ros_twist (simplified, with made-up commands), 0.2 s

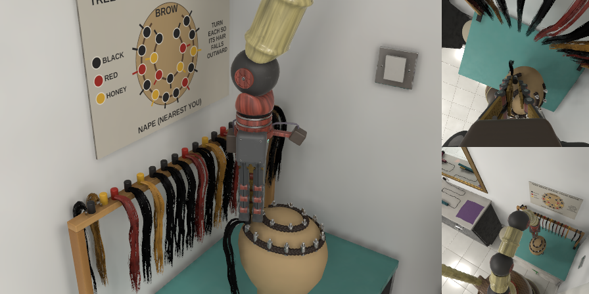R 560 134 997, 0 0 -100, 59 -81 0, 12. Base. Camera 15 746 1543, 64 -62 -45, -70 -72 0

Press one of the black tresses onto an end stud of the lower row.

twist: {linear: {x: 0.000, y: 0.000, z: 0.000}, angular: {x: 0.00, y: 0.00, z: 0.00}}
gripper: {position: 0.000}
cmd_vel: {linear: {x: 0.000, y: 0.000}, angular: {z: 0.00}}
